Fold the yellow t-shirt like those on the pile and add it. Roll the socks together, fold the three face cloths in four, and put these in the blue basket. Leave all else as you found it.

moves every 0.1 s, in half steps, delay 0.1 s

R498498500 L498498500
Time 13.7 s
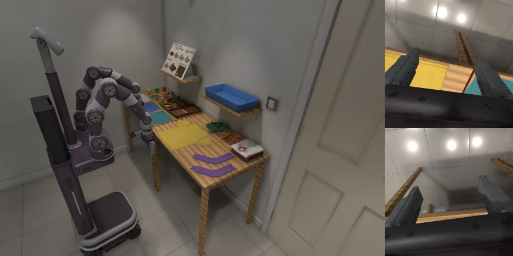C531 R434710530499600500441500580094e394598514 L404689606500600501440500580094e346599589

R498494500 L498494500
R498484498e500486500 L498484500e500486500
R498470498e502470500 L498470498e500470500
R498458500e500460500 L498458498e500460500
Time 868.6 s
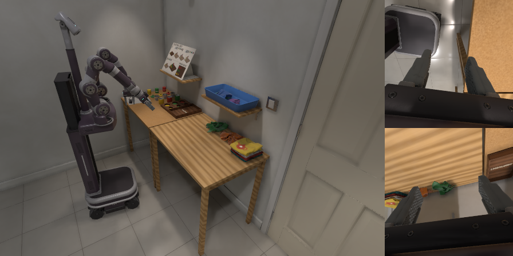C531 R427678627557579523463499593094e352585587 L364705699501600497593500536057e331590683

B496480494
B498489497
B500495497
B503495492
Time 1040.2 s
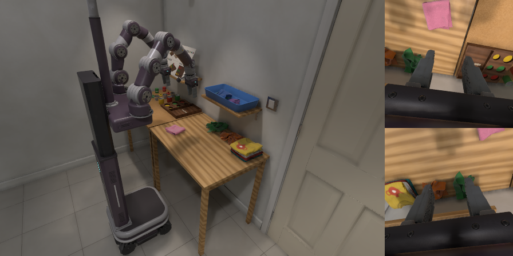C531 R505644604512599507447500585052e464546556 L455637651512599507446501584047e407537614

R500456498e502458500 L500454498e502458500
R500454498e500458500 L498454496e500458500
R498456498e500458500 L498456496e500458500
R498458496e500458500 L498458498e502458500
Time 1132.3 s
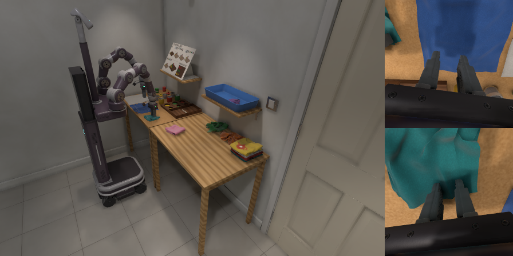C531 R413740710500600500430500571024e397619685 L386706753502600493465507593031e348596732

R494502501
R494502501500500500497
hold
R496502500500500502497
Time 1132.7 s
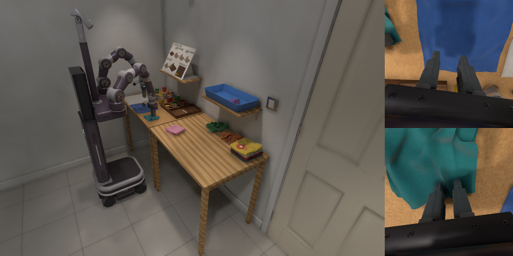C531 R413740710500600500430500571018e396619686 L387706753502600493465507593031e348596732

R496504502
R496502500500500500497
R496502500
R494502503500500500497
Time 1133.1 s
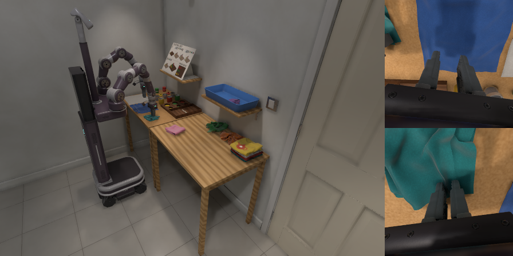C531 R412740711500600500430500571012e396619686 L386706753502600493465507593031e348596732

R494502503
R494504503500500500495
hold
R498502500
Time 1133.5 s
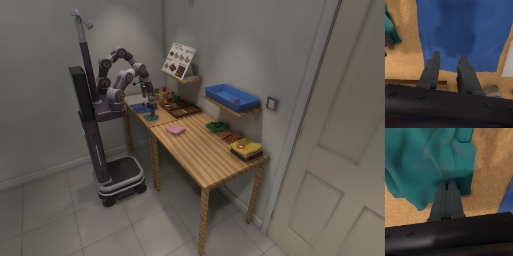C531 R411740711500600500430500571003e396619686 L386706753502600493465507593031e348596732

hold
hold
R498502500500500502490
hold
hold
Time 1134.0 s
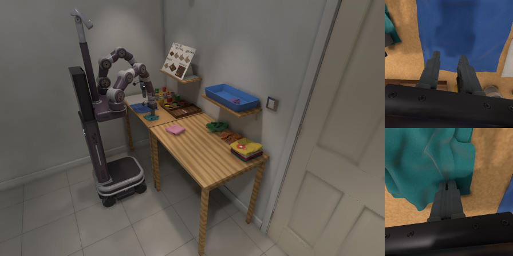C531 R411740711499600499430500571003e396619686 L386706753502600493465507593031e348596732

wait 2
R500494498
R500486496502500498500
R499474492
R501464486502502500500
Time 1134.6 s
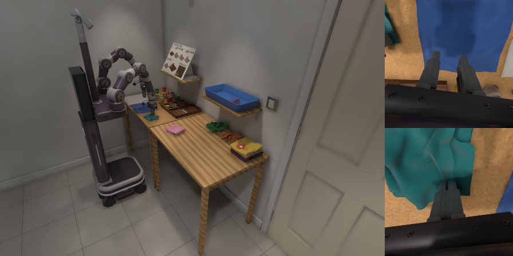C531 R412738711500600500430500571003e395618686 L387707753502600493465507593031e348596732

R504462478500504500500
R505466473498504500500
R506476477500504500500
R504486483
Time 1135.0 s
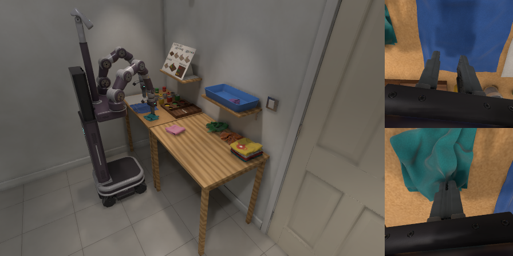C531 R412731707500600501431500573003e395611681 L386706753502600493465507593031e348596732

R501492488
R500496496
hold
hold
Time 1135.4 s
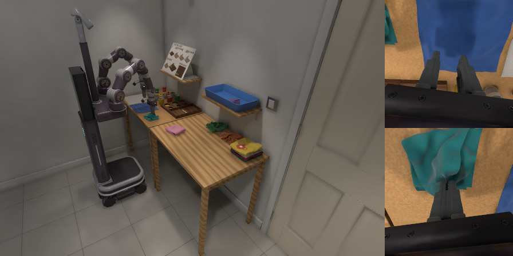C531 R413729705500600501432499574003e395609679 L387706753502600493465507593031e348596732

hold
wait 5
R493510513498498500500
R489522529498494500500
R487530533
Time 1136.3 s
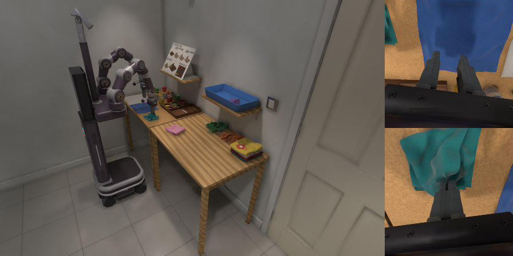C531 R412730706500600500432500573003e395610680 L386706753502600494465507593031e348596732

R489532531
R492528521
R493520513502500500511
R496510504
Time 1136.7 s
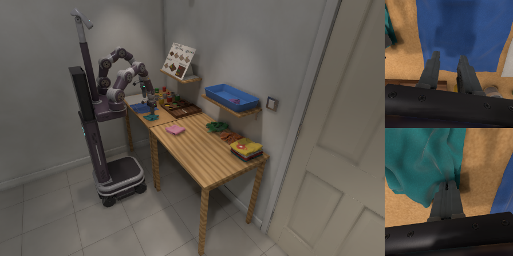C531 R410737713500600499430501572003e394617686 L387706753502600493465507593031e348596732

hold
hold
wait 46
R498498500500500500509
hold
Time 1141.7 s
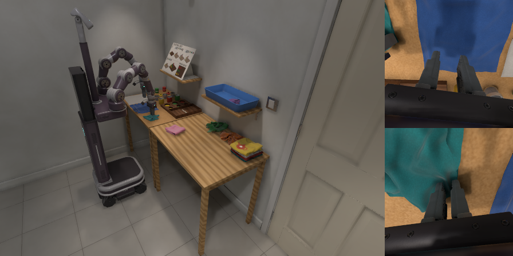C531 R410738714500600500430500572014e394618687 L386706753502600493465507593031e348596732

R500498498
hold
hold
hold
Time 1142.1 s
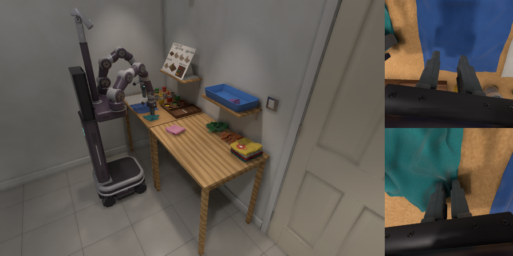C531 R410738714500600500430500572016e394618687 L386706753502600493465507593031e348596732

hold
R498498500
R498494500500500500504
R498484500
R498474500 L498498498
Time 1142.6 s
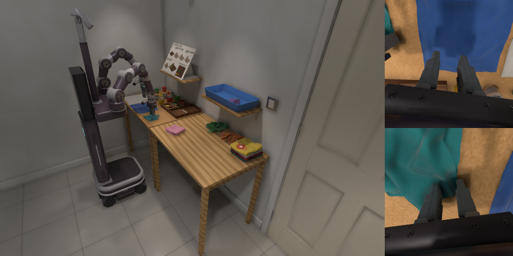C531 R410738714500600500430500572027e394618687 L386706753502600493465507593031e348596732

R498478500500506500500 L496498502500506500500
R498484500500514500500 L493498509500512500500
R496486500500524500500 L490498519500520500500
R494482503500532500500 L488498525500528500500
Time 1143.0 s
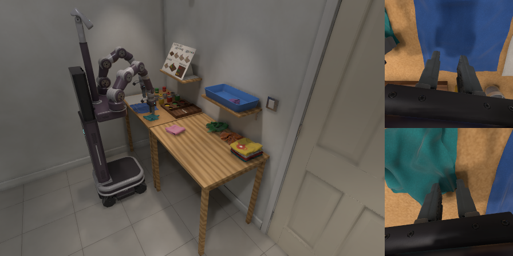C531 R410734714500600500434500575027e393615686 L386706754502600493469507595031e347596733

R494480503500538500500 L486498525500532500500
R494482501500538500503 L486500523500532500500
R494488501500538500500 L490500519502532500500
R494494501500538500500 L491498515502532500500
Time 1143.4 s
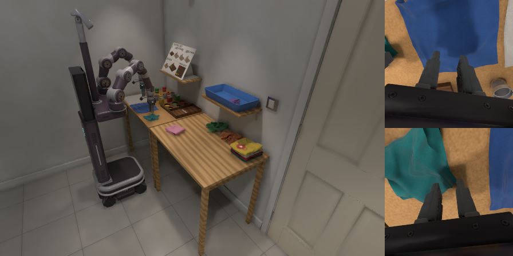C531 R409730715500600500456500590030e391612685 L383707760500600492492508599031e347597736

R496496500500538500500 L493496511500530500500
R496498500500538500500 L495498509500526500500
R496498502502538500500 L495498509502526500500
R494498503502538500500 L495498509502526500500
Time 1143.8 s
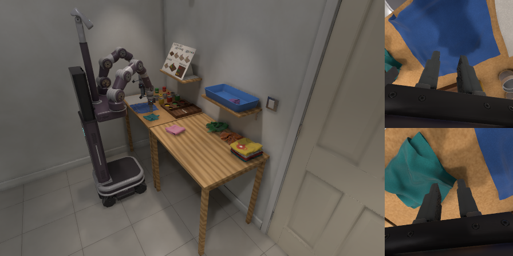C531 R408729716500600499484501599030e390612685 L382706763499600493514508599031e347598737

R494498501500538500500 L495498509500526500500
R496498500500536500500 L497498508500526500500
R496498502500536500500 L497498506500524500500
R496498502500538500500 L496498504500526500500
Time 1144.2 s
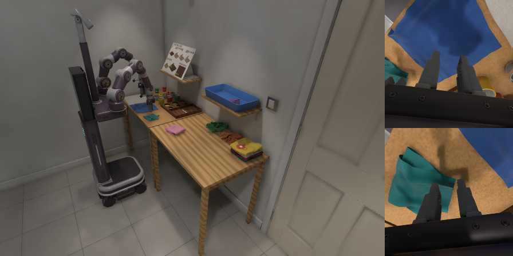C531 R407729716500600499513500599030e390612685 L381706765497600493534507594031e347598739

R496500500502538500500 L496498504500526500500
R494500501502538500503 L496498504500526498500
R494498503500538500500 L498498504502526498500
R496496502500538500500 L498498502502524500500
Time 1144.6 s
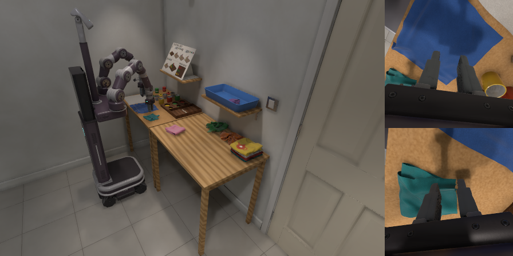C531 R406730717500600500541500591033e389612685 L380706767496600493552508585031e347599739

R498498502500538500500 L498498500500524500500
R498498502502536500500 L498498500500524500500
R496498500502526500500 L498498500500520500500
R496498498500518500500 L498498498500514500500
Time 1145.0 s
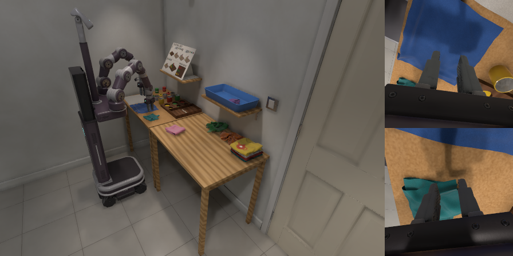C531 R405729718501600500566500575033e389612686 L380706768495600495567507574031e347599739

hold
L500498498
hold
hold
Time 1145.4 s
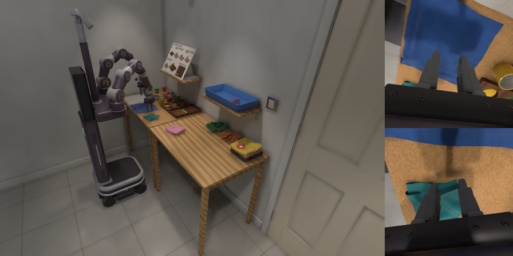C531 R405729718501600499572500570033e388612686 L380706768495600495571507570031e347599739

hold
hold
hold
L500498496
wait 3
R500504496
R497510492500500500497
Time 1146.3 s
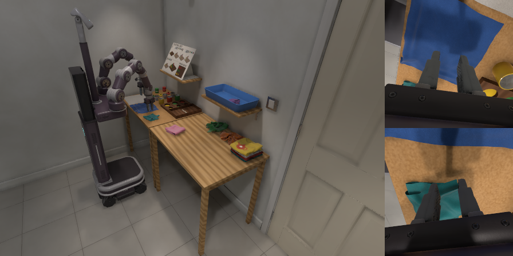C531 R405729718500600499571500570033e388612686 L380706768495600495571507570031e347599739

R497518490
R497526488502500502500
R499530488
R501528490 L500498498
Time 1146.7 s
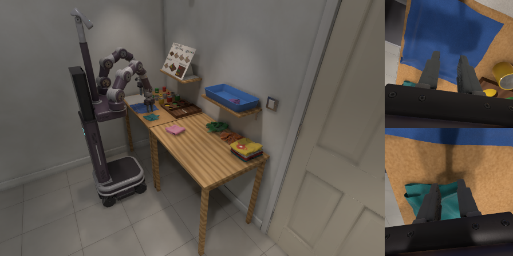C531 R405733717500600500571500570030e389615687 L380706768495600495571507570031e347599739

R501522494
R501514494
hold
R500500498
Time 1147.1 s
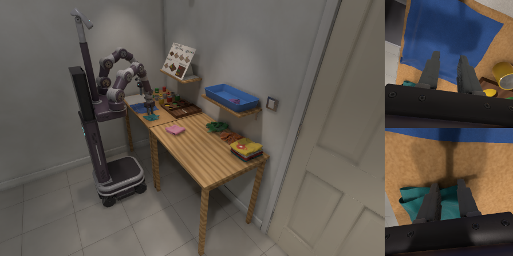C531 R405739715499600500571500570030e391618688 L380706768495600495571507570031e347599739

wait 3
R498500498
R498502498
R500502498
R500502498
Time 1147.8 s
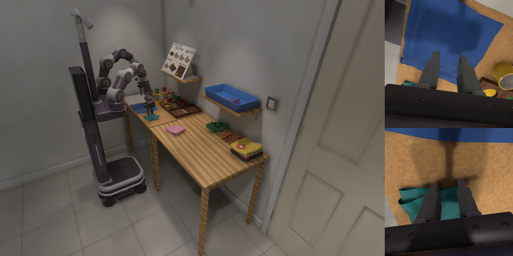C531 R405739715500600500571500570030e391619688 L380706768495600495571507570031e347599739

R500502498
R500504498
R500504496
R498502496500500500497
R498502496
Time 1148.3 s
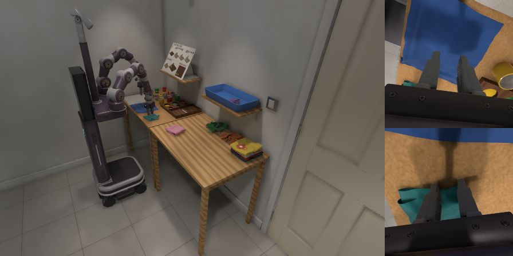C531 R405740715500600500571500570030e391619688 L380706768495600495571507570031e347599739

R497502494500500500497
hold
R497502494500500500497
R495502494
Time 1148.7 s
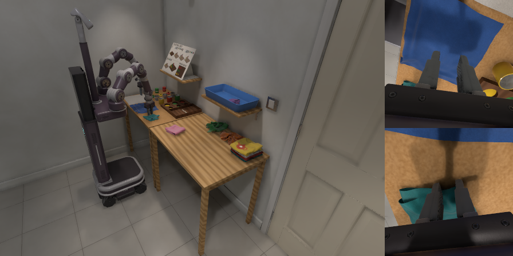C531 R405740715500600500571500570024e391619688 L380706768495600495571507570031e347599739

R495502494502500500497
hold
R497504494500500500500
hold
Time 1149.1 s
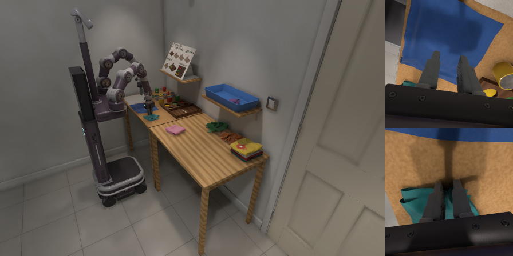C531 R404740715500600500572500570018e391619688 L380706768495600495571507570031e347599739

R495502494500500500497
R495502492
R497502494500500500497
R495502494
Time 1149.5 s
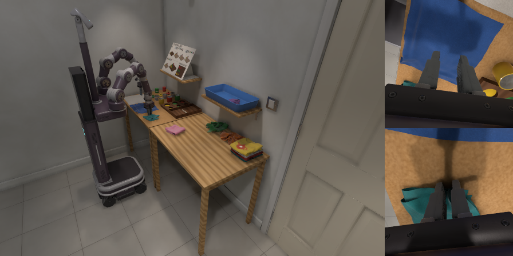C531 R404740714500600500571500570014e390619688 L380706768495600495571507570031e347599739

R497502494500500500497
R495502492
R495502492500502502495
hold
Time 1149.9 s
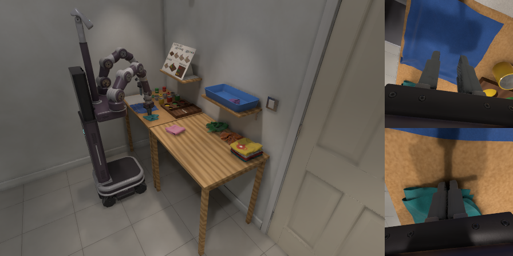C531 R403740714500600500571500570007e390618688 L380706768495600495571507570031e347599739

R498502496500500500500
hold
hold
hold
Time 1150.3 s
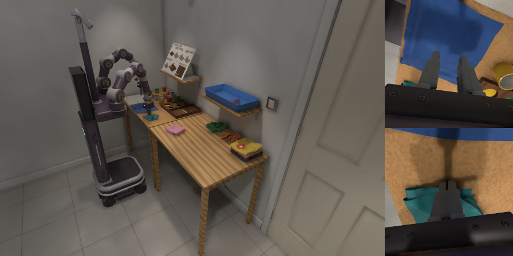C531 R403740714500600500571500570002e390618688 L380706768495600495571507570031e347599739

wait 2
R500494496
R497488494
R495478494
R493468493500498500500
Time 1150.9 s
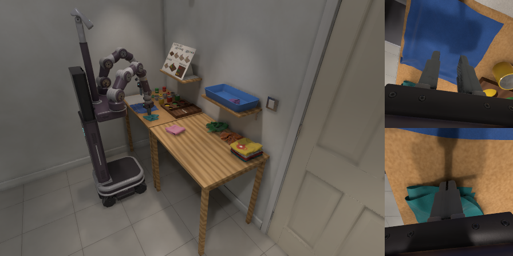C531 R402738713500600500571500570002e390617688 L380706768495600495571507570031e347599739

R493464489500496500500
R492468483500496500500
R492478483
R493486487500498502500
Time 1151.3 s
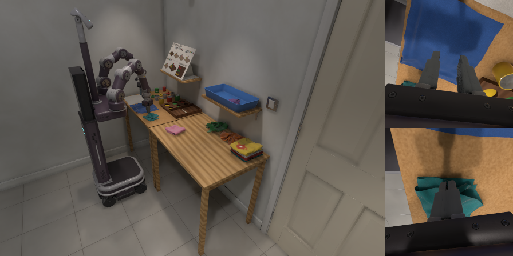C531 R401731711500600500570500572002e388611684 L380706768495600495571507570031e347599739

R495492490
hold
hold
hold
R497494492500496498500 L507500487502502500500
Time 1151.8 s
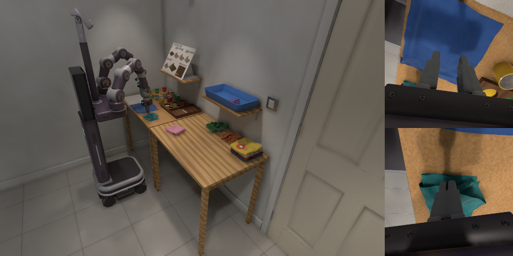C531 R400730709499600500569500572002e387609683 L380706768495600495571507570031e347599739

R494488484500492498500 L515502472502504500500
R491480473500486500500 L525504453502506498500
R488476465498482500500 L534508438502508498500
R488476461498480500500 L539512432502508498500
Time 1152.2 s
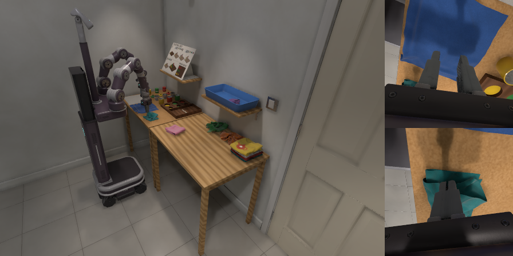C531 R399728706500600501565500576002e386606681 L383707762495600496573506568031e349599736

R490478463500478500500 L537514432502508498500
R494484464500478498500 L536516436502508496500
R496492464498478498500 L536518436502508496500
R496496464498476496500 L534520438502506498500
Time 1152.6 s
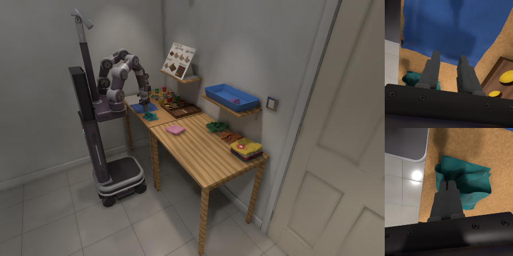C531 R397723699501600500552499586002e385601676 L392711748497600498577504563031e354600729

R499498466497474494500 L532522441500504498500
R500498464497474494500 L532524441500504496500
R502500464497474494500 L530528441500504498500
R505500465497474494500 L530530443500504498500
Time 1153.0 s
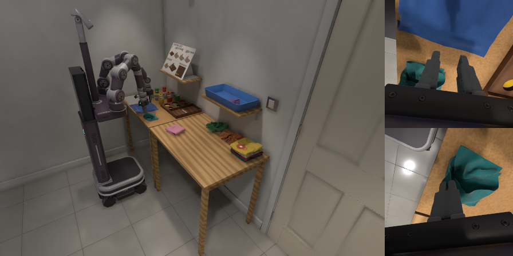C531 R397723691504600499534499594002e384599673 L400716735498600500580502560031e360604723

R507498465497474494500 L528534443500504498500
R509498465497474494500 L527536445500504496500
R509498467497474494500 L525534447502504496500
R508498475497480494500 L518528460
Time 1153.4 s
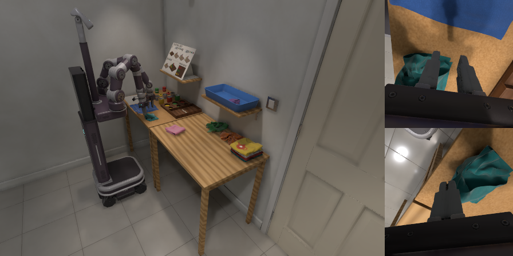C531 R399723683508600499515500599002e384599668 L406723723499600500582501558031e367610716

R504498483500488496500 L512518475500502498500
L505508487
hold
hold
